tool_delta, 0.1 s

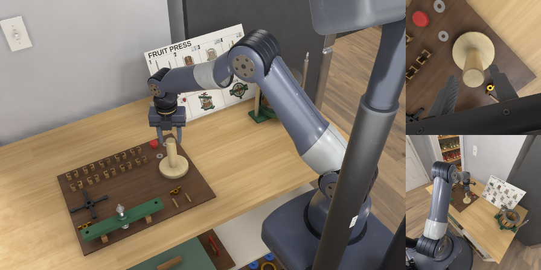R -142 892 940, 0 100 1, 100 0 -3, 48. Base. Camera 1041, -3 68 73, 100 4 0

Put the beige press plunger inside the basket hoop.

R500500516 B500500500
